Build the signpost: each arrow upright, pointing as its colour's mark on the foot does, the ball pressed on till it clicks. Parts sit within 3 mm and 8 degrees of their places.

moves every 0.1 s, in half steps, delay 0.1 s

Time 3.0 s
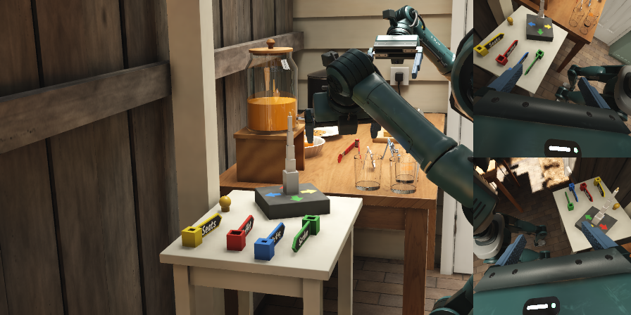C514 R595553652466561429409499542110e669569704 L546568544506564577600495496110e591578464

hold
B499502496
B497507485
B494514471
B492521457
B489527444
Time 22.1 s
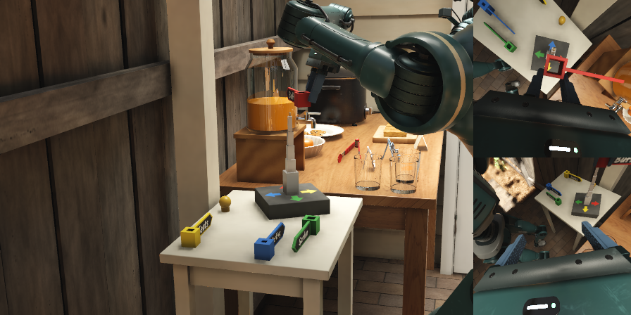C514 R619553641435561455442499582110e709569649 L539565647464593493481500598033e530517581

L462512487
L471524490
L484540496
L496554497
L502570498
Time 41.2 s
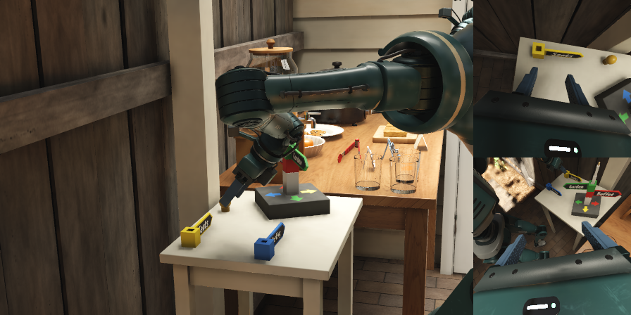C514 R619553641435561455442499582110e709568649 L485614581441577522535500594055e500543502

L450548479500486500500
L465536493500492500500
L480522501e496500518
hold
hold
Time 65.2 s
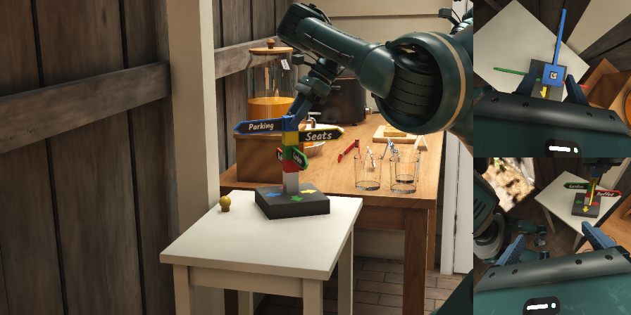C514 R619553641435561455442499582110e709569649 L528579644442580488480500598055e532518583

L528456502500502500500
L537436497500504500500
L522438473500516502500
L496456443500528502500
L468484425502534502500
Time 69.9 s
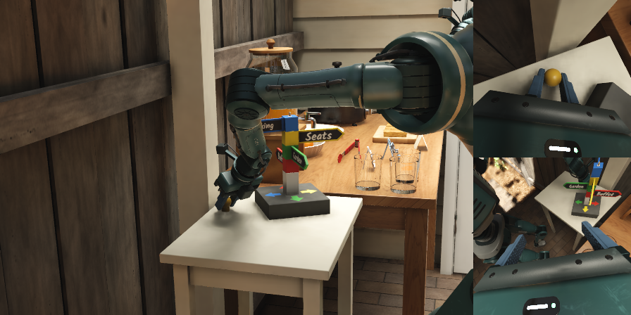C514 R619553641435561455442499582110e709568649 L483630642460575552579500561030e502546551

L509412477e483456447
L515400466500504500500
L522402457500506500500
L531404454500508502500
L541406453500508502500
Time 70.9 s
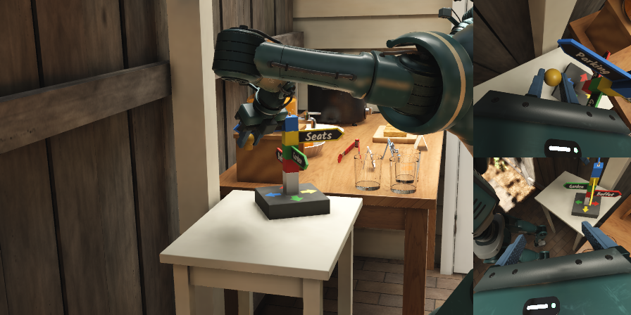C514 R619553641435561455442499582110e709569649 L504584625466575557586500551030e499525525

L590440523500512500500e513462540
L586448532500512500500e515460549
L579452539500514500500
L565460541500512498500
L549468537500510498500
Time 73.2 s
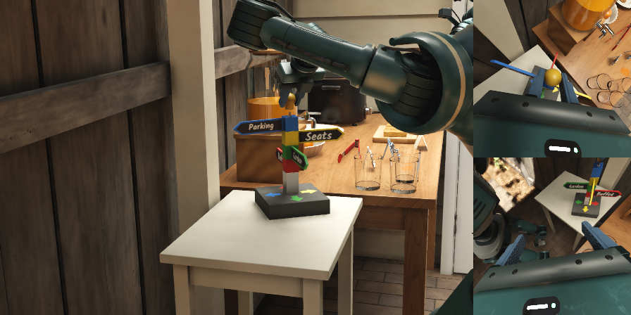C514 R619553641435561455442499582110e709568649 L527567646476575561593500536030e506515547

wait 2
L500500498
L500502498
L500504500
L500508500
L500510500
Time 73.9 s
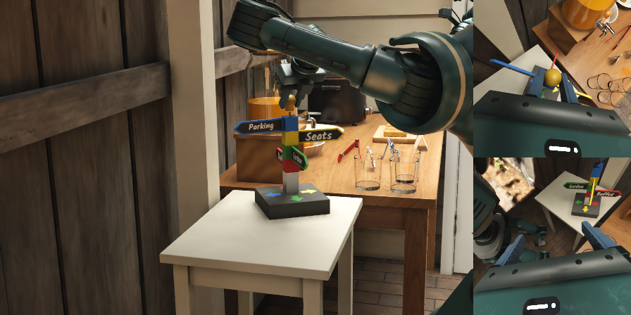C514 R619553641435561455442499582110e709568649 L527568645476575561593500536030e506515547

L500512498
L500512500
L500512500
L500508500
hold
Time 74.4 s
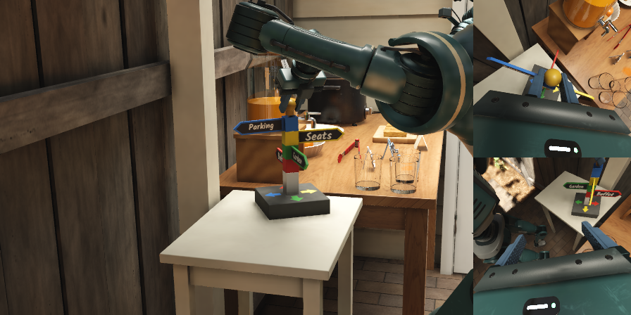C514 R619553641435561455442499582110e709568649 L527571645476575561593500536030e505517547

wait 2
L500502500
L500506500
L500512500
L500516500
L500522500
L500526500
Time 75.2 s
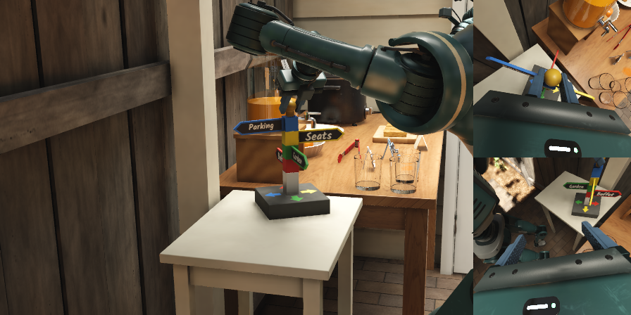C514 R619552641435561455442499582110e709568649 L528571645476574562593501536030e505517547

L500530500
L500534498
L500502502498500500500
L500502500
hold
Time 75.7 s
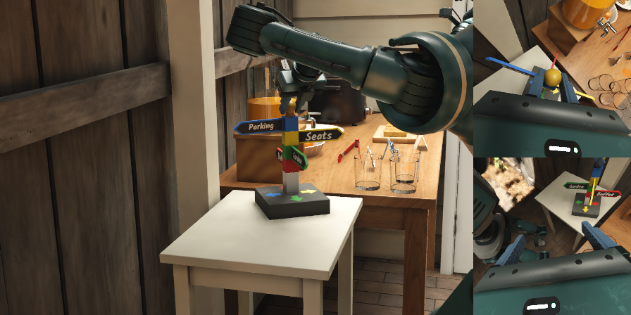C514 R619553641435561455442499582110e709569649 L527571645476574563593500536030e505518547

L500502500498500500500
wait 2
L500500498
L500496498
L500496498498500500500
hold
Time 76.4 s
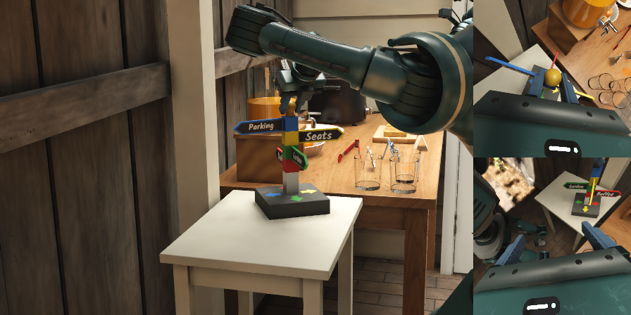C514 R619553641435561455442499582110e709569649 L527571645476575562593500536030e505518547

hold
L500496500500500502526
hold
hold
hold
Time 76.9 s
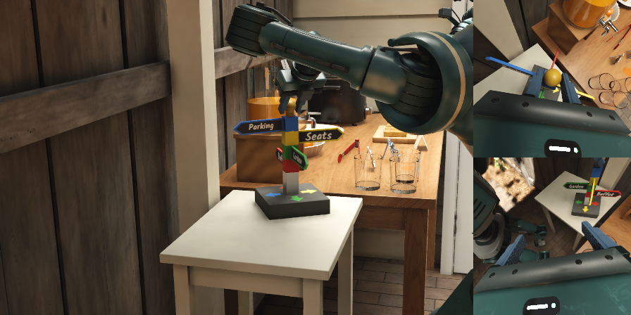C514 R619553641435561455442499582110e709568649 L527571645476575562593500536043e505517547

L500500500
hold
L500498498
L503488490
L507476481
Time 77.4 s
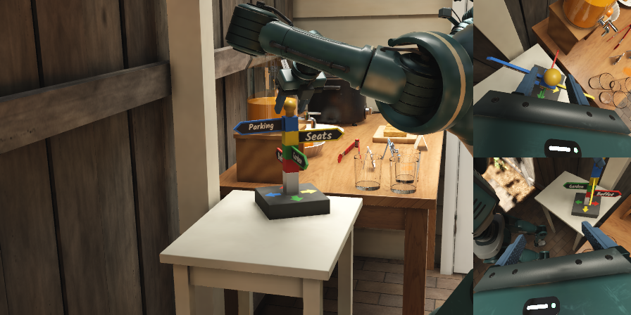C514 R619553641435561455442499582110e709569649 L528570644476575562593501536056e505517546

L513454465
L517438450
L520428444e503466452
L520430446e506466454
L516444458498500500500
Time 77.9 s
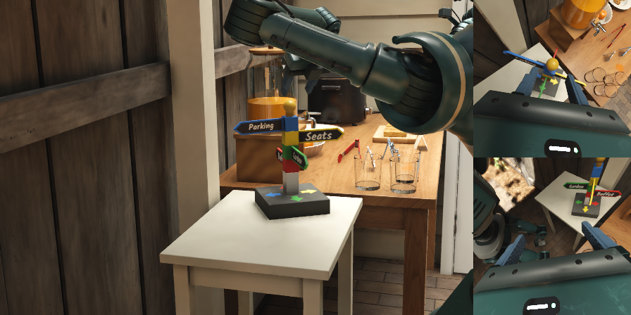C514 R619553641435561455442499582110e709568649 L532554632476574562593500536056e505510535

L512462471
L506482487
L501494496
hold
L500500500
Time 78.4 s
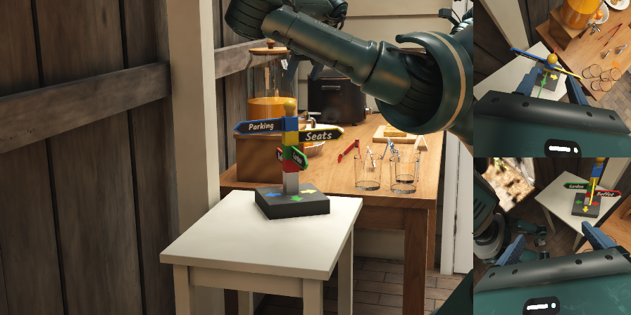C514 R619553641435561455442499582110e709569649 L534549628476575562593500536056e506508532

hold
hold
hold
hold
hold
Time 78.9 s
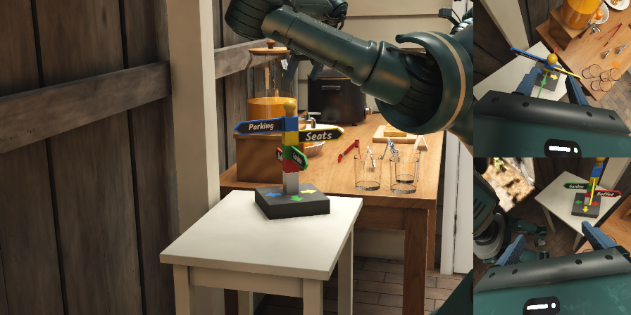C514 R619553641435561455442499582110e709568649 L534549628476575562593500536056e506508532

hold
hold
hold
hold
hold
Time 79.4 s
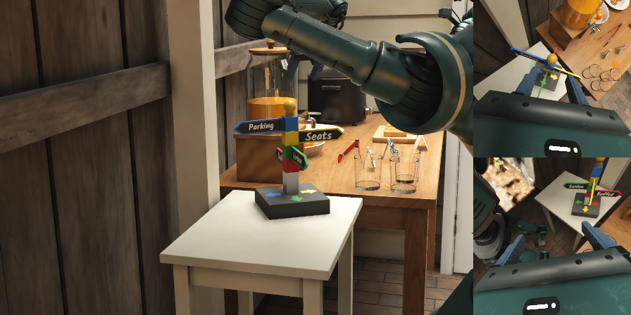C514 R619553641435561455442499582110e709568649 L534549628476575562593500536056e506508532

done
